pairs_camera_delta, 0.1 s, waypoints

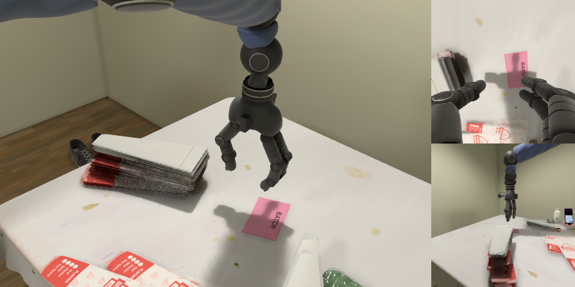R 73 57 1024, -4 83 56, 84 33 -43, 70, tips 0 -47 177, 15 46 178, -15 45 178. Camera 731, 0 -84 -55

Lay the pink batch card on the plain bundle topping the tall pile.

position x=+23 y=+23 z=-1 rotation rx=-0.2 ry=-5.9 rz=-6.7 grip=+1 thumb thumb_x=+0 thumb_y=+0 thumb_z=+0 index index_x=+0 index_y=+0 index_z=+0 middle middle_x=+0 middle_y=+0 middle_z=+1
